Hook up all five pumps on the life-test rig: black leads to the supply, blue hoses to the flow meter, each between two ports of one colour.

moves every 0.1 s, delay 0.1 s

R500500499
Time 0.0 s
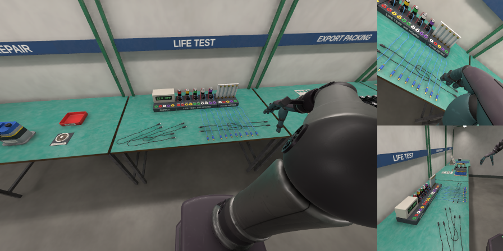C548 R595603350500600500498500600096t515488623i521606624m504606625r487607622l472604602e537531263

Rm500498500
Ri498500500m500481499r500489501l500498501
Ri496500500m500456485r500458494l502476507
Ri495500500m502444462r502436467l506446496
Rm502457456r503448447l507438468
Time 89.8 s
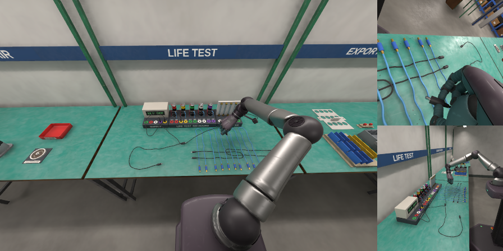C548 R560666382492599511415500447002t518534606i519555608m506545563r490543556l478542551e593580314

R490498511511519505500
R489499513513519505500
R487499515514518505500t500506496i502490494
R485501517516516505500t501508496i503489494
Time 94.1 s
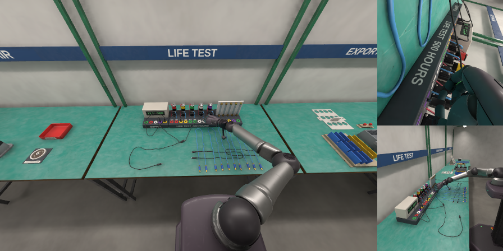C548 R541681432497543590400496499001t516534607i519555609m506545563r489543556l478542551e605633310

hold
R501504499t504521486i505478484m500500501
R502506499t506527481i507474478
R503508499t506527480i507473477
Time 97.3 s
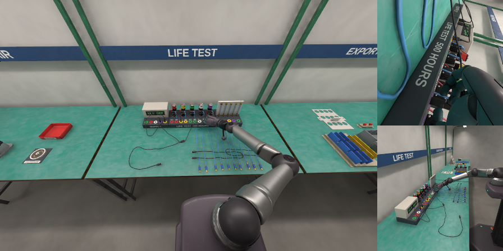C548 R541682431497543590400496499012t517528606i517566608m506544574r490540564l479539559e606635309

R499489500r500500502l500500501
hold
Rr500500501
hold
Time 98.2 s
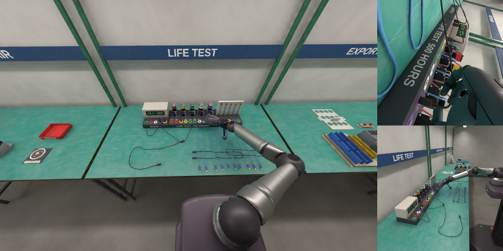C548 R541677427497543590400496499011t517528606i517566608m506544574r490540566l479539560e608630307

R501476457
R501473456
R501471458
R500471463
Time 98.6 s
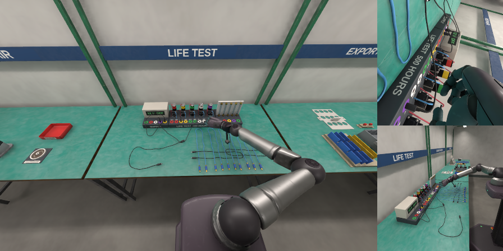C548 R541668413497543590400496499011t517528606i517566608m506544574r490540566l479539560e614622298

R500480475
R499489487
hold
hold
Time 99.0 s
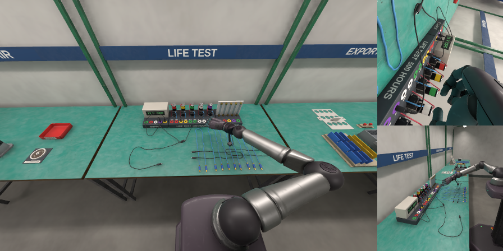C548 R541662405497543590400496499011t517528606i517566608m506544574r490540566l479539560e617614290

hold
B500497500
B500489500
B500478500
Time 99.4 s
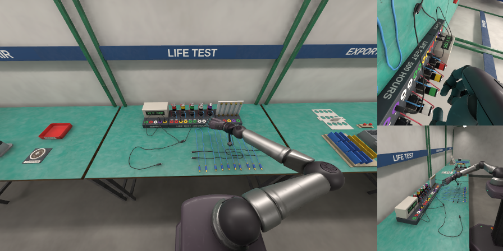C548 R541662405497543590400496499011t517528606i517566608m506544574r490540566l479539560e617614290

B500466500
B500455500
B500447499
B500441499
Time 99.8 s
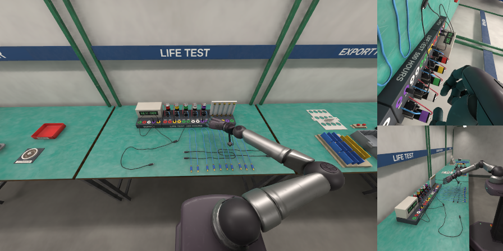C548 R542662405497543590400496499011t517528606i517566608m506544574r490540566l479539560e615614290

B500437500
B500435500
B500436500
B500438499
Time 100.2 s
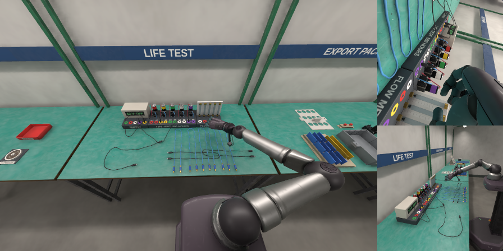C548 R541662405497543590400496499011t517528606i517566608m506544574r490540566l479539560e614614290

B500443499
B500450500
B500459500
B500469500
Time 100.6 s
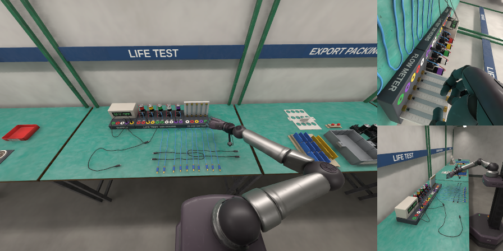C548 R541662405497543590400495499011t517528606i517566608m506544574r490540566l479539560e614614290

B500480500
B500491500
hold
hold
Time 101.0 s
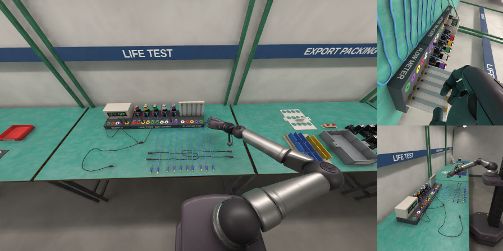C548 R540662405497543590400496499011t517528606i517566608m506544574r490540566l479539560e616614290

hold
hold
hold
hold
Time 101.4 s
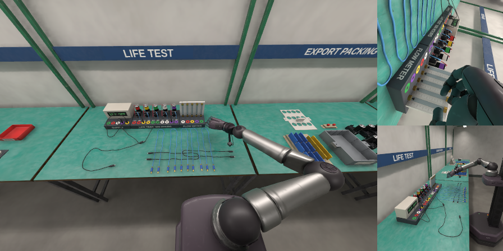C548 R541662405497543590400496499011t517528606i517566608m506544574r490540566l479539560e617614290

hold
R499500498
R496503496497498501500
R491509490491496503500
R485517481484493505500e498494505
R480525470476491507500e496491508
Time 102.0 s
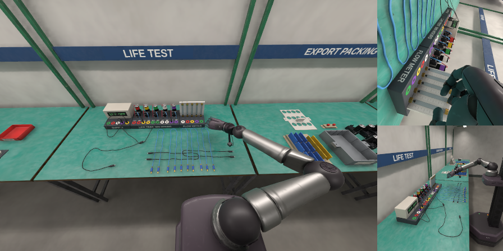C548 R540664404495546588400494497011t517528606i517566608m506544574r490540566l479539560e617613291

R478532460468489507500e494490512
R480535449460489506500e493486513
R485535440453490503500e491485516
R493532434449492500500e491483515
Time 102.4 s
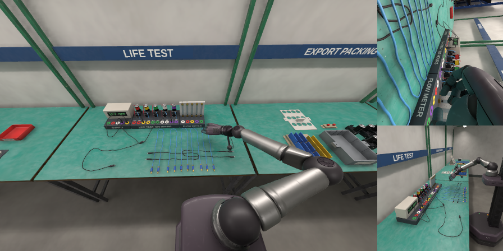C548 R532675391480572566402483489011t517528606i517566608m506544574r490540566l479539560e615610294

R503527430447494495500e489483517
R511520431447497491500e488482517
R518512435450499487500e488483516
R521505443455500485500e490485513
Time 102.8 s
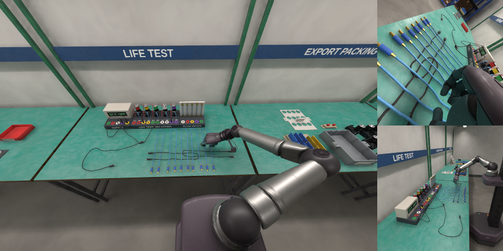C548 R531686365479597510402479493011t517528606i517566608m506544574r490540566l479539560e612604299

R521499453462501485500e491488511
R518496465471501486500e492492510
R513496476480501489500e494494507
R507497487489500494500
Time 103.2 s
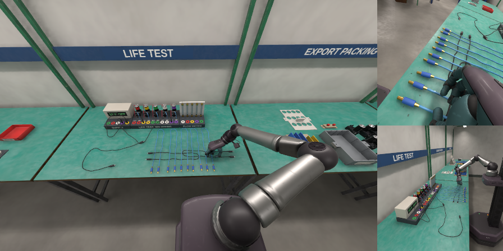C548 R539687346494593463400494501011t517528606i517566608m506544574r490540566l479539560e610600302

hold
R501499498
hold
hold
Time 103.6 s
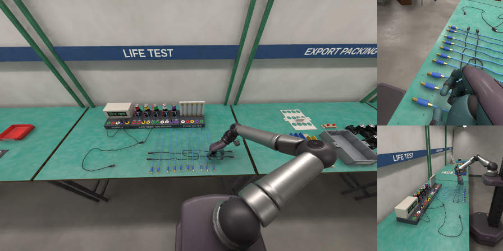C548 R541686343499589454400500501011t517528606i517566608m506544574r490540566l479539560e609599303

R498507488500498499500
R497514477500496499500
R497524476
R499529484
R499528492
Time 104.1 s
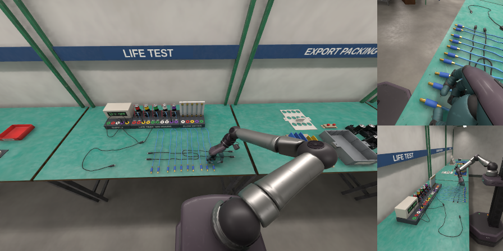C548 R540690337501589454400501498011t517528606i517566608m506544574r490540566l479539560e609599303

R499522496
R500513498
hold
Rt500505501i500496501
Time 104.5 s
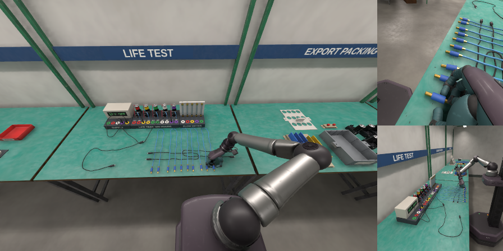C548 R540698335501589454400500498011t518528606i518566607m506544574r490540566l479539560e609604304

hold
hold
Ri500495500
hold
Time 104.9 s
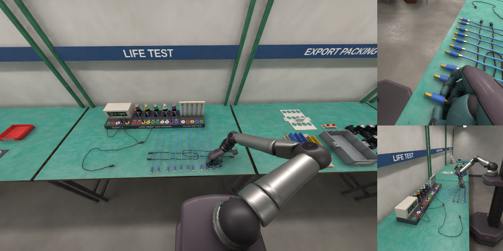C548 R540698336501589454400500498009t519531607i518565608m506544574r490540566l479539560e610604304

Ri500495500
Rt499498499i501495500
hold
hold
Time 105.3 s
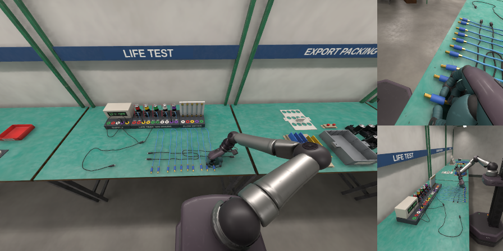C548 R540698336501589454400500498007t519531607i518562608m506544574r490540566l479539560e610604304

Rt499503499i500497499
Rt500512496i501490495m500500498r500500498l500501498
Rt501519491i503484490m500500497r500500497l501500497
Rt502520490i504483490m500500497
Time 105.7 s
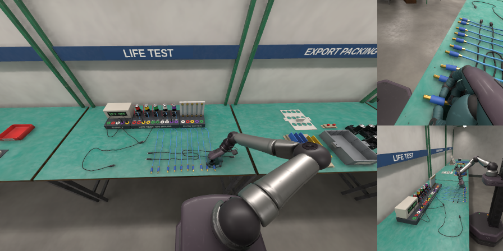C548 R540698336501589454400500498004t518532605i519559606m507544573r490540565l478539559e610604304

Ri503484491m500500497r500500497l501501497
Rm500500497r500500497l501501497
Rt501518490m500500497
Rm500500497r500500497l500500498
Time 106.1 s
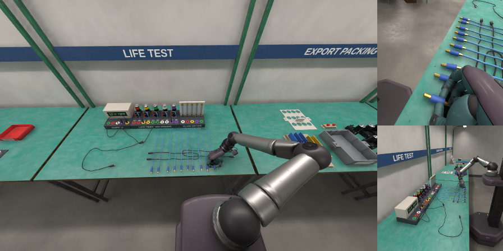C548 R540698336501589454400500498000t519536605i519557606m507544569r490540561l479540555e609604304

R499502498
R499501498m500500497r500501497l500500498
R499496498
R499488498m500500497l500501498
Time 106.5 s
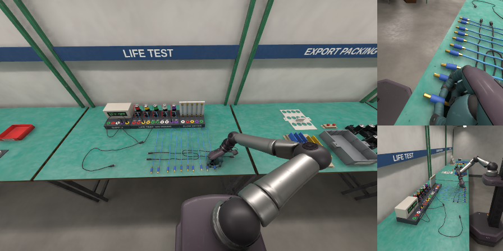C548 R540698336501589454400500498000t519536605i519558606m507544566r490540558l479540553e609604304

R499476498
R499465499t501513492i502486492m500501498r500501499e501479490
R500457499t500509495i501490495m500501498r500501498l500501499e501476487
R499454499t500506497i501493496
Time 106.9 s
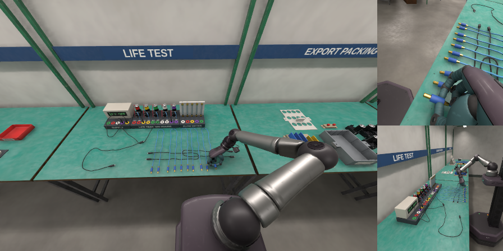C548 R540690335501589455400501498000t519536605i519558607m507544563r490541557l478541551e610599302

R499466499r499501499
R499481499r499502500
Rm500500501
Rt501509496i501491496r500501500
